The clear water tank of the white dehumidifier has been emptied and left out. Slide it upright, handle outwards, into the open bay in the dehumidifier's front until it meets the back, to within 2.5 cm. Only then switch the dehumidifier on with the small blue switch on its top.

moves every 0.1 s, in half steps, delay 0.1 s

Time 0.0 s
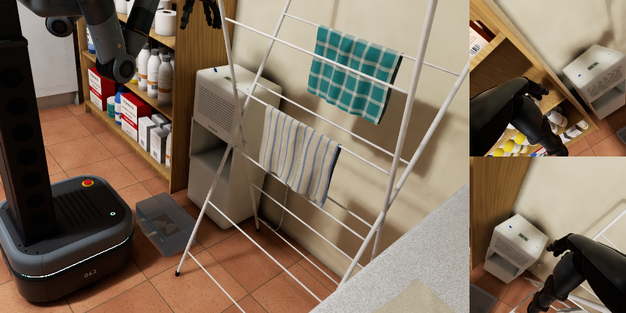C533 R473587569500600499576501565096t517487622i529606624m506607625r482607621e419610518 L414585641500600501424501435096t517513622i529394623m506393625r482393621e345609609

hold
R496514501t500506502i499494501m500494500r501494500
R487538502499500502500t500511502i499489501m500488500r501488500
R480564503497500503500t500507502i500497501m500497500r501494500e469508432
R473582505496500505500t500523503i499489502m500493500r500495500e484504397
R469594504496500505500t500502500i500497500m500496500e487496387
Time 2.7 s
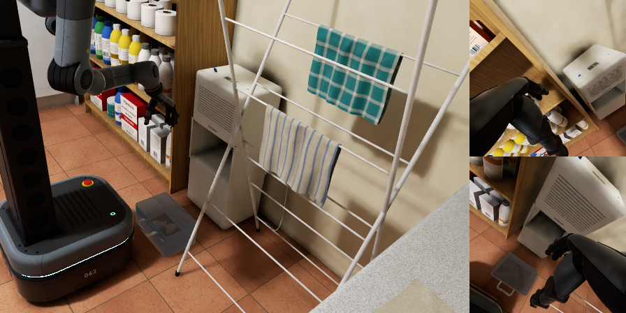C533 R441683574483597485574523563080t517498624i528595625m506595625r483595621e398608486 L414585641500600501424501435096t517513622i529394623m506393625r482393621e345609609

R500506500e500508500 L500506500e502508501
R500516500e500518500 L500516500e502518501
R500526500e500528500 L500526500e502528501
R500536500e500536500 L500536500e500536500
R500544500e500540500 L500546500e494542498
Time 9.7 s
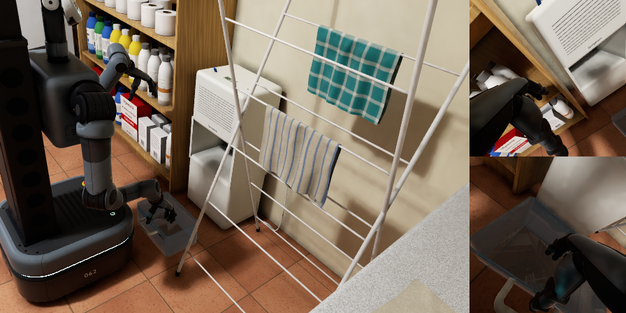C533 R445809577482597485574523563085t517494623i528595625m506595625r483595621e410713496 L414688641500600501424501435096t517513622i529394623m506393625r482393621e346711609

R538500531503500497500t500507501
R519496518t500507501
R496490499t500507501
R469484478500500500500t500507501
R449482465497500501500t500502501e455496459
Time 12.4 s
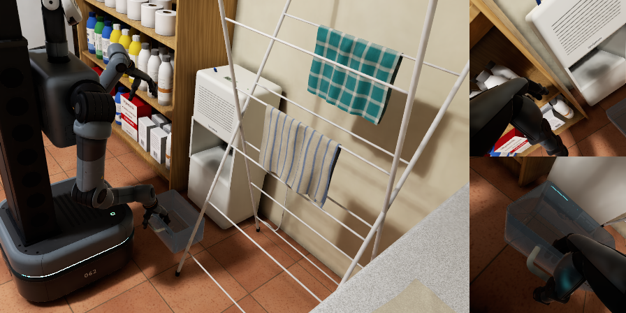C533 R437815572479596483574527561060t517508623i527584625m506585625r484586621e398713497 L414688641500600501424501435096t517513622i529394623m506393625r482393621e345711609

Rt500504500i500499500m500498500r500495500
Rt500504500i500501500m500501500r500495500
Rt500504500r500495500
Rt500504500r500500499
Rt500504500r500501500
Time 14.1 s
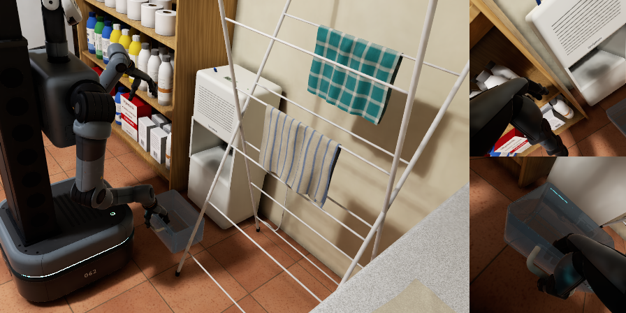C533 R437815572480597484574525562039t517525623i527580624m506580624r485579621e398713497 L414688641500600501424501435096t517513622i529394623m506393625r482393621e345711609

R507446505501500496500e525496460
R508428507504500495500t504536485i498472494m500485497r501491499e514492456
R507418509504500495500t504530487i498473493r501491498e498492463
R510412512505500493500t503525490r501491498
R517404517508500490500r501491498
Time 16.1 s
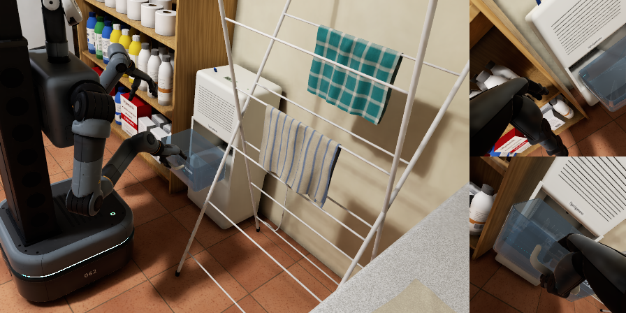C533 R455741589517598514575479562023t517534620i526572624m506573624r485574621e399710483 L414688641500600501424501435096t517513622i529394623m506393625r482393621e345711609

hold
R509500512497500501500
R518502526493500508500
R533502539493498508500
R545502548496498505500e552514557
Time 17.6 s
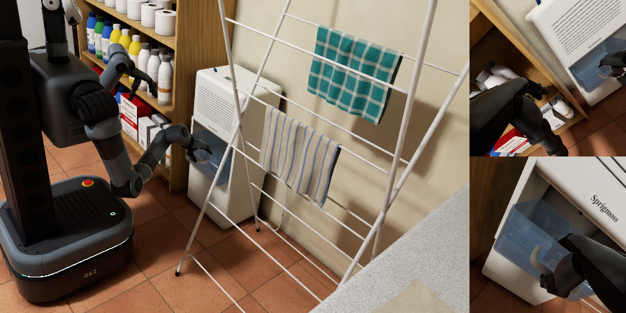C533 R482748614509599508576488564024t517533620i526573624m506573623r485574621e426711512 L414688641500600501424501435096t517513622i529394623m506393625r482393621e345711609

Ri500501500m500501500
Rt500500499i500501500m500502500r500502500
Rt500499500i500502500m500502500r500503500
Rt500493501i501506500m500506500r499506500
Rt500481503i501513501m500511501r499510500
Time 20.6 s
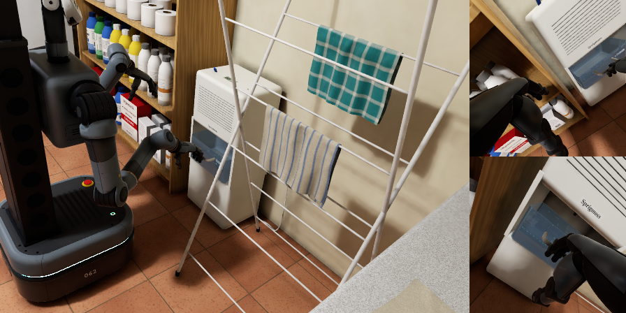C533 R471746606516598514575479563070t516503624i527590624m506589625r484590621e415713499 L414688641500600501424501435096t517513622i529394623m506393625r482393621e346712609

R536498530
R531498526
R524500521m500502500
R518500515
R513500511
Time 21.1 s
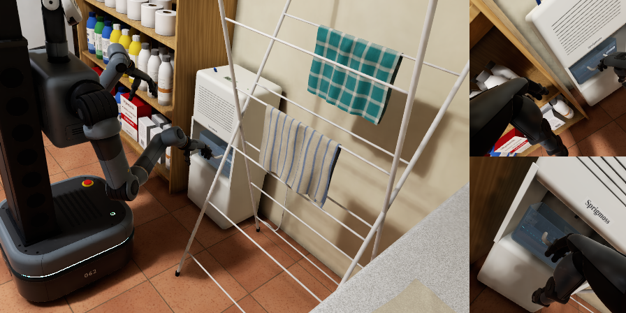C533 R480746613516598514575479563069t516503624i527590624m506589625r484590621e423712508 L414688641500600501424501435096t517513622i529394623m506393625r482393621e345711609

R510500508
Rm500503499
hold
hold
R484488486t500495500i500505500m500510500r500505500
R465474473t500489500i501510501m500517500r499511500
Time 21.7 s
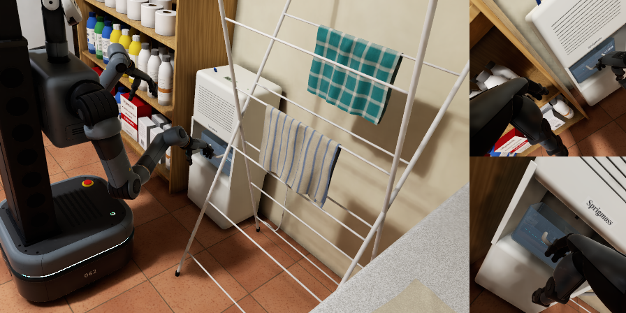C533 R481746614516598514575479563070t516503624i528590624m506590624r484590621e423712507 L414688641500600501424501435096t517513622i529394623m506393625r482393621e345711609

R454454469t501488499i501512500r499511500
R453436472m500505500r499508500
R464418489501500498500r500503500
R475406506t500499500m500499500e513498517
R479402516501500498500e539494527
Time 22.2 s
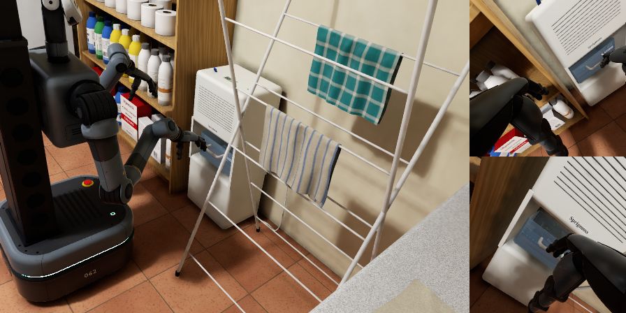C533 R471732608517598515574478563096t517491623i529603624m506604624r482603621e418713503 L414688641500600501424501435096t517513622i529394623m506393625r482393621e345711609

R481402517501500496500e545492533
R483400517e540490544
R482398519503500499500e553482549
R482400519503500499500e551478554
R483402517501500498500e551472559
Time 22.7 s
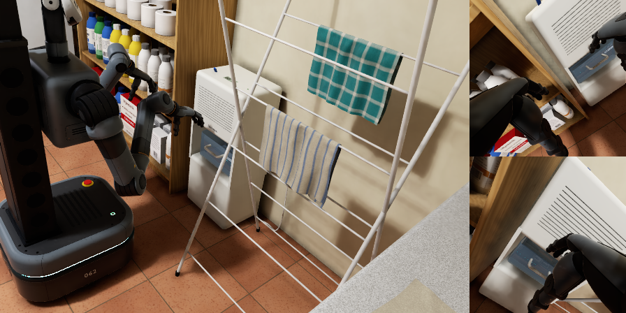C533 R466705613519597516574475563096t517490623i529603624m506604624r482603621e430710513 L414688641500600501424501435096t517513622i529394623m506393625r482393621e345711609

R481402517501500496500e552466561
R481402517e546464567
R482402519503500499500e550454567
R482400519503500499500e550444569
R483400517503500497500e549436566
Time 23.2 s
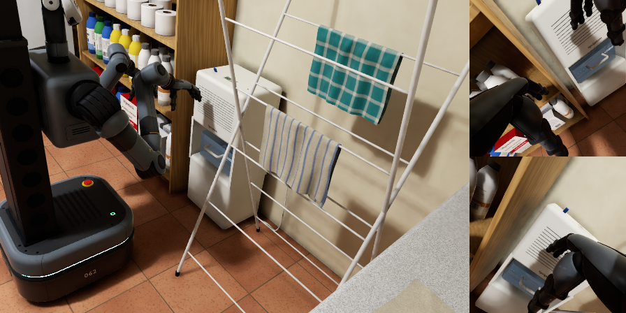C533 R461678618521596518573472562096t517490623i529603624m506604624r482603621e443701530 L414688641500600501424501435096t517513622i529394623m506393625r482393621e345711609

R484402520e552426561
R499406527501500498500e547422557
R515418535501500498500e530432551
R540450542
R558484544503500499500
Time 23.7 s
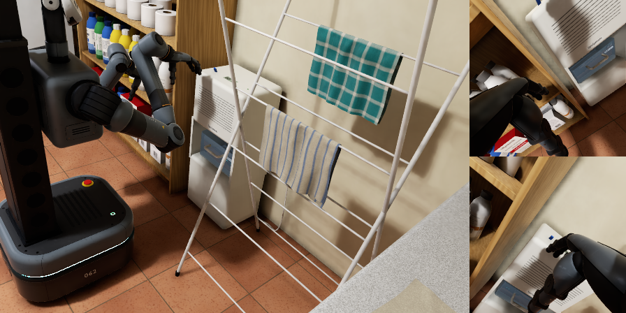C533 R460652625523595519573470562096t517490623i529603624m506604624r482603621e455681547 L414688641500600501424501435096t517513622i529394623m506393625r482393621e345711609

R557504537
R543508528
R524504515
hold
R501502498
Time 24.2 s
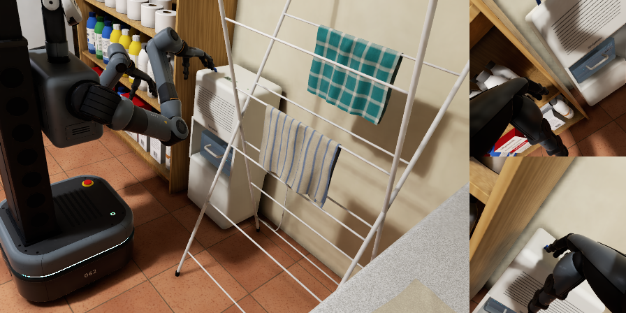C533 R472651634523595520573469562096t517490623i529603624m506604624r482603621e458677549 L414688641500600501424501435096t517513622i529394623m506393625r482393621e345711609

hold
R499502502
R503510516
R504518529
R507522534
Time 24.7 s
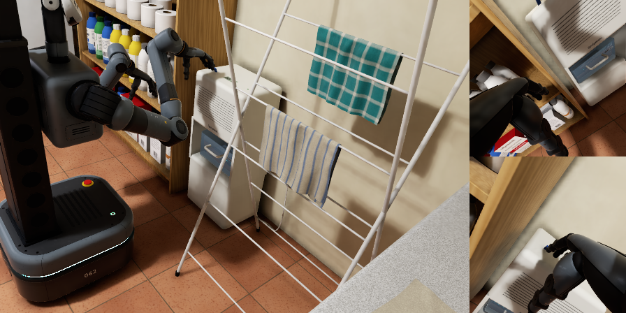C533 R472652636524595520573469561096t517490623i529603624m506604624r482603621e457677549 L414688641500600501424501435096t517513622i529394623m506393625r482393621e345711609

R508520532
R508512524
R508506518
R510502512
R513500511
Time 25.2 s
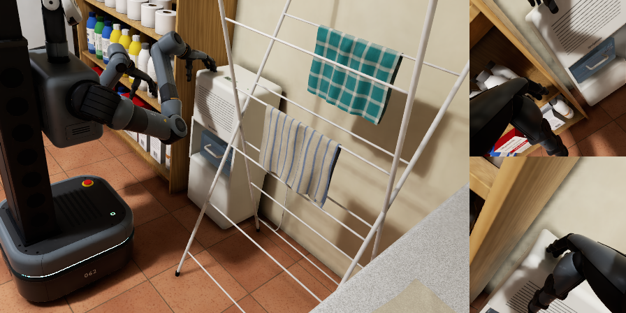C533 R475656643524595520573469561096t517490623i529603624m506604624r482603621e457676551 L414688641500600501424501435096t517513622i529394623m506393625r482393621e345711609

R515500512
R515502512
Rm500505500
Rm500506500
Rm500505500
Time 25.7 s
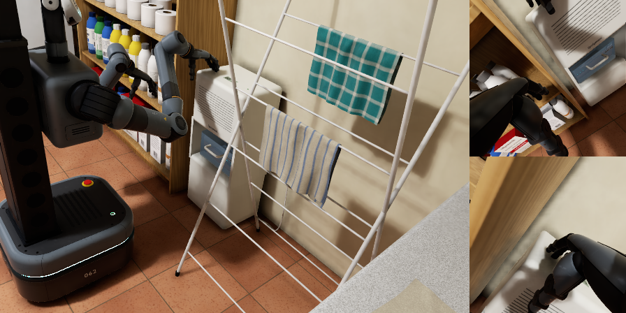C533 R477656645524595521573468561095t517490623i529603624m506600624r482603621e457675551 L414688641500600501424501435096t517513622i529394623m506393625r482393621e345711609

Rm500501500
Rm500499500
hold
hold
R497498497
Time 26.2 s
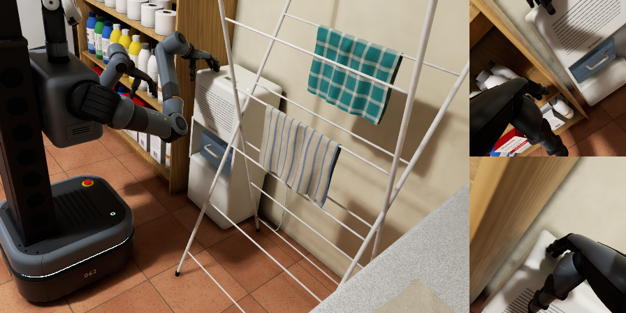C533 R478656645524595520573469561096t517490623i529603624m506604624r482603621e457675551 L414688641500600501424501435096t517513622i529394623m506393625r482393621e345711609

R480490484
R463478468
R451464448e501502496
R448456437e503498497
R459464447
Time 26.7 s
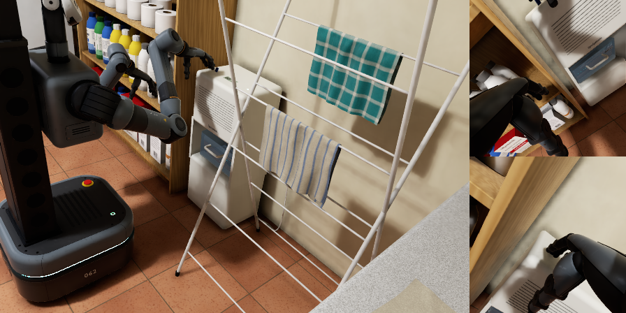C533 R469650637524595521572468561096t517490623i529603624m506604624r482603621e457676551 L414688641500600501424501435096t517513622i529394623m506393625r482393621e345711609

R472474465
R480480474
R479478476500498500500e524476492
R480478474e575430457
R479478469e586406444
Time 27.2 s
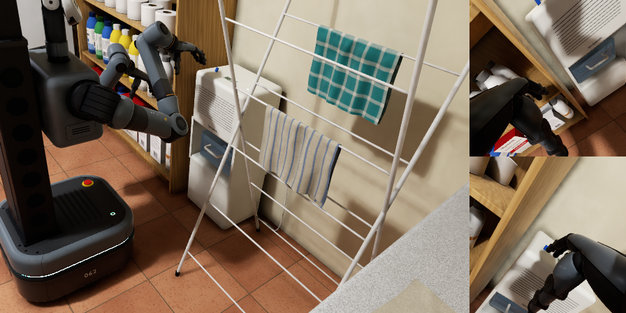C533 R462644628524595521572468562096t517490623i529603624m506604624r482603621e459674550 L414688641500600501424501435096t517513622i529394623m506393625r482393621e345711609

R480478467497502501500e566408451
R486486480e536444470
R496496492499500502500
hold
R500500500
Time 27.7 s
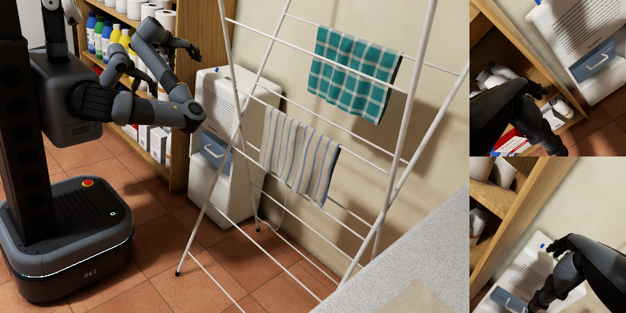C533 R458640622524595520572469561096t517490623i529603624m506604624r482603621e473657540 L414688641500600501424501435096t517513622i529394623m506393625r482393621e345711609

hold
hold
hold
hold
hold
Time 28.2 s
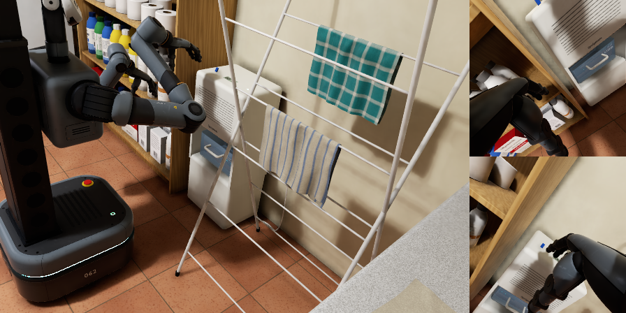C533 R458640622524595520572469562096t517490623i529603624m506604624r482603621e473657540 L414688641500600501424501435096t517513622i529394623m506393625r482393621e345711609

hold
hold
hold
hold
hold
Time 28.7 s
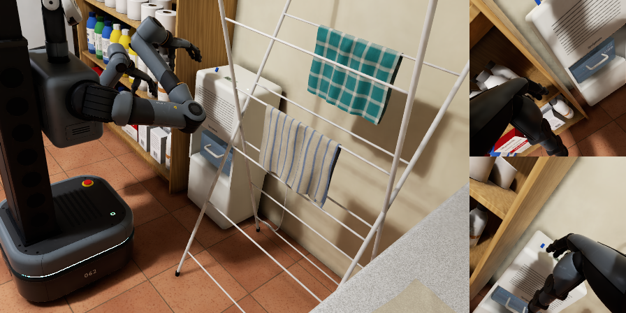C533 R458640622524595520572469562096t517490623i529603624m506604624r482603621e473657540 L414688641500600501424501435096t517513622i529394623m506393625r482393621e345711609

hold
hold
hold
hold
hold
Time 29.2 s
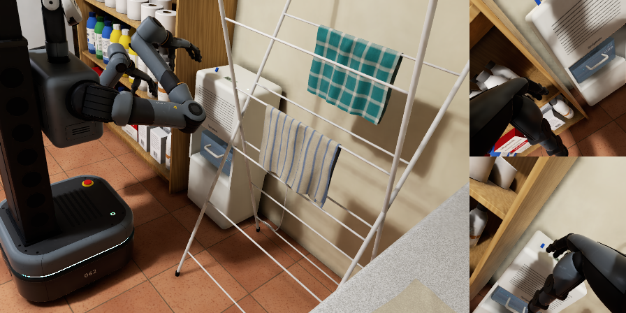C533 R458640622524595520572469562096t517490623i529603624m506604624r482603621e473657540 L414688641500600501424501435096t517513622i529394623m506393625r482393621e345711609

hold
hold
hold
hold
hold
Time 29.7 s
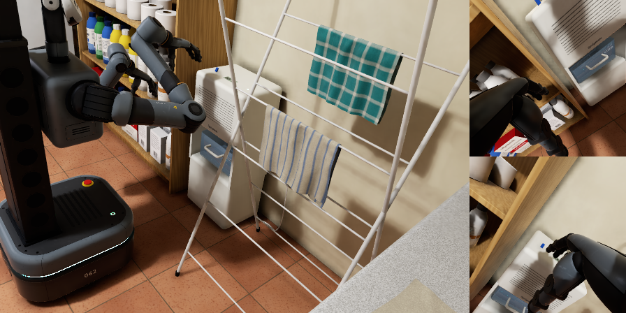C533 R458640622524595520572469562096t517490623i529603624m506604624r482603621e473657540 L414688641500600501424501435096t517513622i529394623m506393625r482393621e345711609

hold
hold
hold
hold
hold
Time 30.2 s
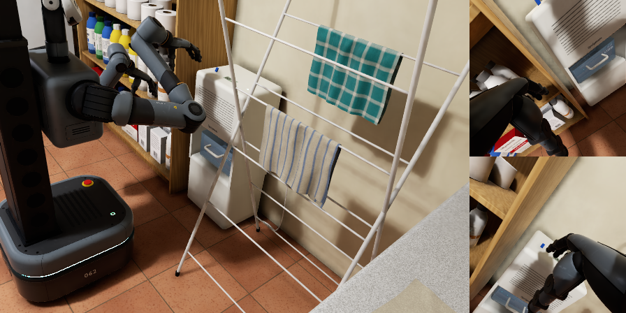C533 R458640622524595520572469562096t517490623i529603624m506604624r482603621e473657540 L414688641500600501424501435096t517513622i529394623m506393625r482393621e345711609

hold
hold
hold
hold
hold
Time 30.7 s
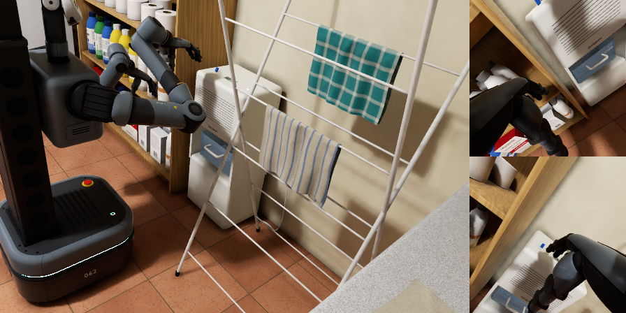C533 R458640622524595520572469562096t517490623i529603624m506604624r482603621e473657540 L414688641500600501424501435096t517513622i529394623m506393625r482393621e345711609

done
